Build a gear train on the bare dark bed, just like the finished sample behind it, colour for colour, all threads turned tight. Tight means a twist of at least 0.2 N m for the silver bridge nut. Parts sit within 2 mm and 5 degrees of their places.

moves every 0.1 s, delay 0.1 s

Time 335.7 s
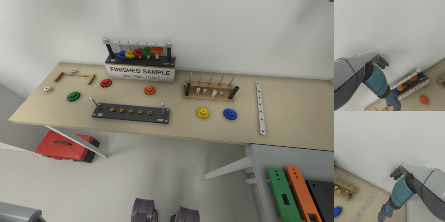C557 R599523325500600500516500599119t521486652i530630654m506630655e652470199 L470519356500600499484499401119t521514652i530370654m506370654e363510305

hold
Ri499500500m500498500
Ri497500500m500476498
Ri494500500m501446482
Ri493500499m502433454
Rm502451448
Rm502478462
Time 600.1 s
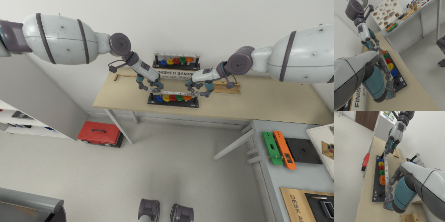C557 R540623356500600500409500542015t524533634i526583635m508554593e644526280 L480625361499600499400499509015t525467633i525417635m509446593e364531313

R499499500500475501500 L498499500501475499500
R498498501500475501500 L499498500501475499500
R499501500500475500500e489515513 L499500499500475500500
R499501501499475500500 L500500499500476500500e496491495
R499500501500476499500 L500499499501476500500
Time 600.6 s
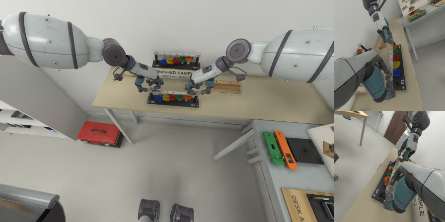C557 R539622355500600500400500499015t524533634i526583635m508554593e641537284 L480624361499600499407499465015t525467633i525417635m509446593e361523309

R499502500500476499500 L498501499500476500500
R499500500500476499500e483504518 L499499500501476499500
R499501500499473499500 L499501499500472500500
R499500500499468499500e475502524 L499500499500468500500e500518501
R499501500500465499500 L499500500501465500500
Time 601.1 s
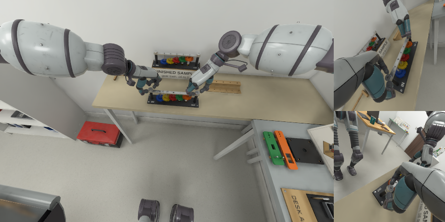C557 R539622355499600500411500454015t524533634i526583635m508554593e633540293 L479624361500600499432499426015t525467633i525417635m509446593e359530307

R499501500500460499500e468500527 L499500500501460500500e513515513
R500502499500455498500 L499501498501454501500
R500500499500450498500e460494530 L500500498501449501500e534513532
R500501499500446498500e459486530 L500502497500446501500e544512537
R500500500500444498500e460482526 L501501498500445501500
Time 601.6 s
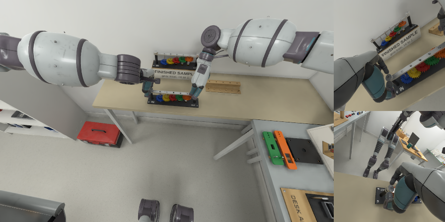C557 R539623354498600500469500405015t524533634i526583635m508554593e616539307 L479624360502600500505500400015t525467633i525417635m509446593e371537318

R501500499501444498500e467484520 L501500498499444502500
R501500499501454498500 L501500497499454502500
R501500499500475497500 L501501497499475503500
hold
R500500500501499498500 L500501499499499502500
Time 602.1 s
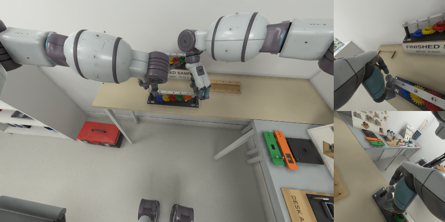C557 R539623354500600499540500408015t524533634i526583635m508554593e606535313 L479624359501600500569500428015t524467633i525417635m509446593e386543328

hold
hold
R500500501
Rt500501500i500498500 Lt499499500i500502500
R500500500500501500500t500504500i500495500 L500500500500501500500t500496500i501505500
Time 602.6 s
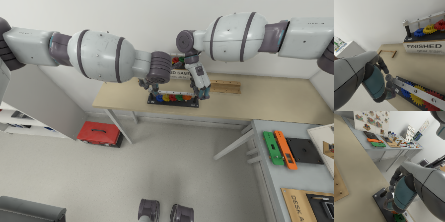C557 R539623354500600500540500408015t524533634i526583635m508554593e606535313 L479624359500600500569500428015t524467633i525417635m509446593e387543328

R500500500500502500500 L500500500500502500500
R500500500500503500500t500504500i501495500 L500500500500502500500t500496500i501505500
R500500500500503500500i500498500 L499500500500502500500t500502500i500505500
R500500500500503500500t500499499i500498499 L499500500500503500500t500500499i500502499m500500499
R500500500500506500500t501505497i501493497m500500497e502498499 L500500500500507500500t501495497i501506496m500500497
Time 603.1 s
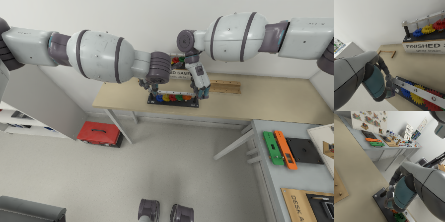C557 R539623354500600500536500407009t524537634i526578636m509554593e606535312 L479624359500600500567500426010t524465634i526422636m509446593e386543328

R499500501500523500500t501510495i502488494m500499496 L500500500500523500500t501488495i502510494m500501496e481490489
R499500502500542500500t501512495i502488494 L500500501500542500500t501492497i502507496m500500496
R499499502500553500500t502512495i503486494m500500496e529510482 L500499501500553500500t501491498i502509497m500500496e452484468
R500499503500556501500m500500496e535507478 L500499501500556500500t501490497i502510496m500500496e452484464
R500499503500554501500m500500496 L500499501500554499500t501489496i502512495m500500496
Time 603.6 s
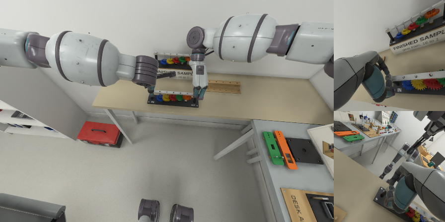C557 R539623354501600500478500403007t525538632i527577635m509554587e617538306 L479625360499600499513499401007t525462632i527423635m509446587e370536317

R501499503501551501500m500500496e539502472 L501500501500551498500t501489495i502513494m500500496e465487467
R501499503501546501500m500500496 L501500501500546498500m500500496
R501499503501540501500e531497474 L501500500500540498500t501489496m500500496
R501499503500536501500m500501497 L501500500500536499500m500500496
R501499503500532501500e523494478 L501500500499532499500e499480498
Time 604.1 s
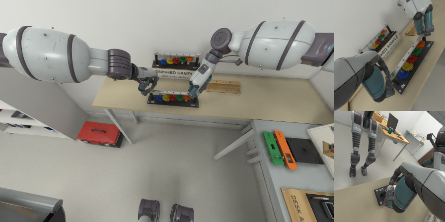C557 R539623354501600499411501455007t526538633i528577635m509554581e633537293 L479624361498600500431499427007t524461632i527422635m509446580e359529307

R502499503501528501500 L502500500499528499500m500499498e506474504
R502499503501525501500t499512495i501486493m500501498 L501500500499524499500e510473507
R501499503501523501500 L501500500500523499500
R501499503501523501500 L501500501500522500500e504500504
R502499503501524500500 L501501501500523500500e499519502
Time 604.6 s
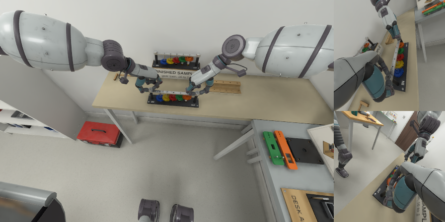C557 R539623355501600499400500494008t526538633i526577635m509556579e641534285 L479624361500600501408500461007t524461632i527422635m509445579e362521309

R502498503500526500500e509481488 L501501500499526500500e496534501
R502499503500528500500 L500501500499528500500
R502499504501529500500 L500501500500529500500
R503498503501528500500e497466498 L501501500500527500500
R503498503500525501500e498473498 L501501500500525500500e506508507
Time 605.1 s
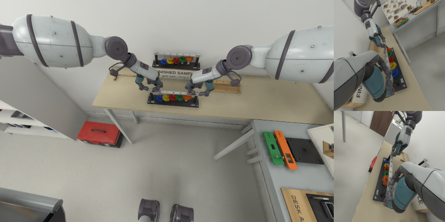C557 R539623355501600499409501541008t526538633i526577635m509556578e643521281 L480624361500600501400500508007t524461632i527423635m509445579e364533312

R502498502500522501500e503491495 L501501500500523501500e507504507
R502499501500522500500e508509492 L501501500500522501500e507503507
R502499501500522500500 L501501500499522501500
R502499501500525500500 L500501500499525502500
R502499501500529499500 L500501500500529502500
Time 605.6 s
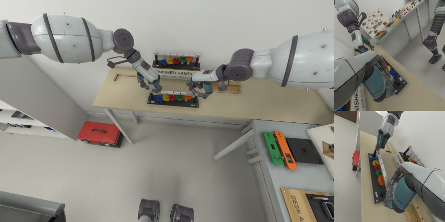C557 R540623355500600499433501574008t525538633i526577635m509556578e646524278 L481624361501600500412501547007t524461632i527423635m509445579e371537319

R503499501500532499500e503521499 L500501499500531501500
R503500501501534500500 L500502499500534501500
R503500501501539500500e492517512 L500502499500539501500e534501522
R503499500500545499500 L500502499500545502500
R503499500500550499500e473513532 L500502498500550502500e542496523
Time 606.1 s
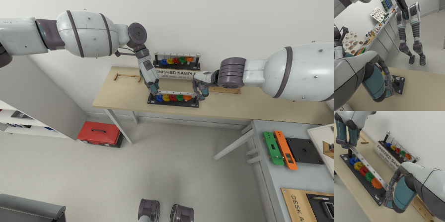C557 R540623355499600500489500599008t525538633i526577635m509556578e643534282 L481624360502600500456501590007t524461632i527423635m509445579e387539329

R502499500500554499500 L499502498501554502500e543488522
R501499499499556499500 L499502498501555502500e541484519
R501499499499554498500 L499502498501554502500
R501499499499538498500 L499501499500538502500e522492509
hold
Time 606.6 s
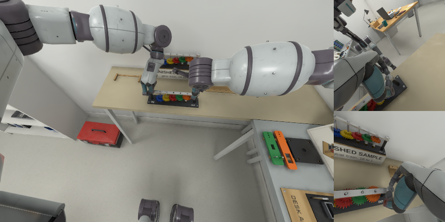C557 R540623354499600501574501568009t525536633i526576635m509556578e626543299 L481625359501600499546500589007t524462632i527423635m509445579e404534336

L499501500501503501500
R501499499499500499500
hold
hold
R501499500500498500500t500512495i502490495 L499501500501498500500t502490497i501511495
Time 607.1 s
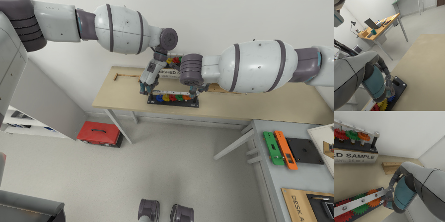C557 R541623354500600500579500562009t525536633i526575635m509556578e625543300 L481624359500600499552500585008t524462632i527423635m509445579e405533337

R501499500500497500500t500505498i501496498 L499501501501497500500t501496499i501505498
R501499500500496501500t500499500i500501500e504494497 L500501501501496500500t500501500i501500500
R501499500500492501500 L500501501500492500500i500499500
R502499500500474501500t500499500 L500501501500474500500t500501500i500499500
R501501501499456501500i500501500e534484470 L500502502500456500500t500501500i500499500e475507490
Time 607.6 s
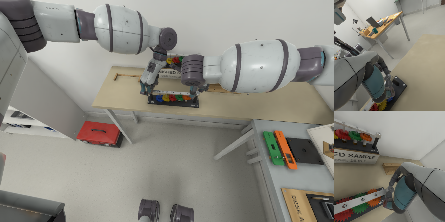C557 R540623354500600501572500569011t526535634i526577635m509556578e628540297 L481624359500600500544500590010t524463633i527422635m509445579e403535336

R502500501500446501500t499498500i499502500 L500501502500446499500t500502500i500498500
R501499501500443501500t498495501i499506500m500499503e540483459 L500499502501444499500t501504500i500496499e459504480
R501501500500445501500t498496500m500500507 L499500502500445499500e456502477
R500499501500448502500t499498499m500501508 L499498503500448498500t500502500i499499500
R499500501500455503500t500502499m500500508e518483477 L499499503500455498500t500499500i499499500m500501506e461500476
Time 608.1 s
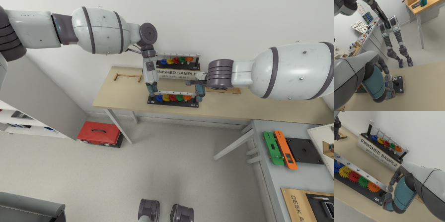C557 R541623355502600499480501598019t524530634i526583635m509555584e644532281 L481625360498600500447499585016t524468633i527418634m509445579e384537327

R499499501500462503500t500503499m500500507 L499499501501462498500i499499501m500502509
R499499501500467503500m500499506 L499499501501467498500m500502509
R499499501500469502500t500502500e496472502 L499499501501469498500m500500508e472496479
R499499501500472502500e489465509 L499499501500473498500t500500501m500499506
R500498502501476501500 L500498501500476498500e483493486
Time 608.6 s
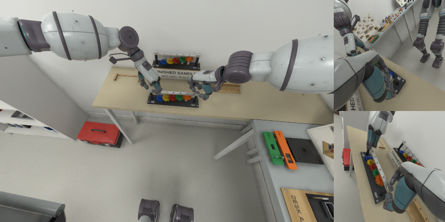C557 R540623355501600499428501570016t524533633i526583635m509555592e644519279 L480624361499600500409499542014t524466633i526417635m509446591e370535318

R500499502500479501500e499500502 L499499501501478498500
R499498502500479501500 L500498501501478499500e484490486
R500503499499478501500 L500501499500478499500
R499498502500477501500 L501497501501477499500
R499502500499476500500 L498502499501476499500e491486490
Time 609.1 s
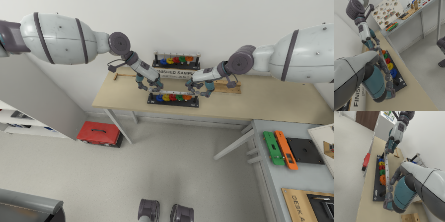C557 R540622355500600500409500541015t524533633i526583635m509555593e644524280 L480624361499600500400499507015t524467634i526417635m509446593e363531312

R498500501500475500500 L499500499501475499500
R498500501500474501500 L499499500500475499500
R499502499500474501500 L499501499500475500500e493490493
R500500500500475500500 L499500499500475500500
R499500500500476499500e486508516 L500500498501475500500
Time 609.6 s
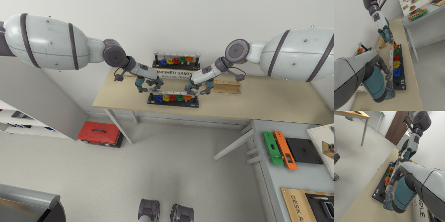C557 R539623355499600501400499497015t524533633i526583635m509555593e641536285 L480625361499600499407499463015t524467634i526417635m509446593e360525308

R498500501499476499500 L499499499501475500500
R499500501499475499500 L499500499501475500500
R499501500499471499500e478505522 L499500500500471500500
R499501500500467499500 L499500500501467500500
R499501500500464499500e471501526 L499500500501464500500e507516508
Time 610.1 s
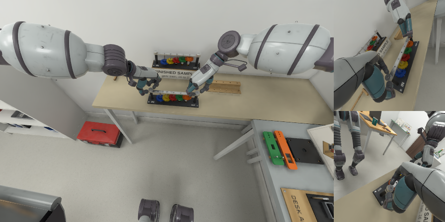C557 R539623355500600500413500451015t524533633i526583635m509555593e632539294 L479624360500600499435499424015t524467634i526417635m509446593e359531307

R500501500500459499500 L499501499501458500500
R500501500500453499500e462497530 L500500498501453500500e526513525
R500501499500448498500 L500501497500448501500
R500500499500446498500e460491527 L500500498500446501500e546512538
R500501499500444498500 L501501498500444502500
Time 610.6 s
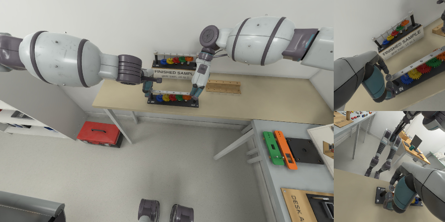C557 R539623354498600500475500403015t524533633i526583635m509555593e615539307 L479624360502600499510499401015t524467634i526417635m509446593e372539319

R500500499501444498500e468487519 L501500498500445502500e553516535
R500500499501460498500 L501501498499460503500
R500499500501482497500 L501500499499481503500
L500501498
hold
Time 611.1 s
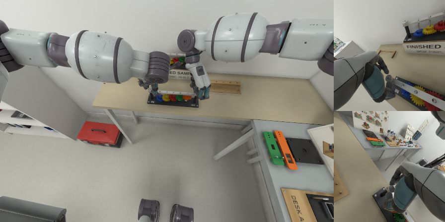C557 R539623354499600500540500408015t524533633i526583635m509555593e606536312 L479625359501600500569499428015t524467634i526417635m509446593e386544328

hold
R500500500500500500500
Rt500502500i501497500 Lt500498500i500503500
R501500500500501500500t500504500i501495500 L500500500500501500500t500495500i501505500
R500500500500502500500 L500500500500502500500
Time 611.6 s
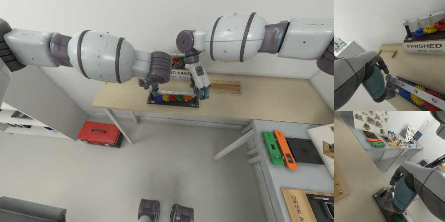C557 R539623354500600500539500408012t524535634i526580635m509555593e606535312 L479624359500600500569500427012t524465634i526419635m509446593e387544328

R500500500500502500500t500503500i500495500 L500500500500503500500t500499500i501505500
R500500500500503500500t500498500i500499500 L500500500500503500500t500503499i500502500
R500500500500504500500t500503498i501495498m500500498 L499500500500503500500t500499498i500504498m500500499
R500500501500510500500t501509495i502491495m500499496 L500501500500510500500t501492496i501508496m500500496
R499500501500528500500t501513494i502487493e511504494 L500501501500529500500t501487495i502512494e476488486
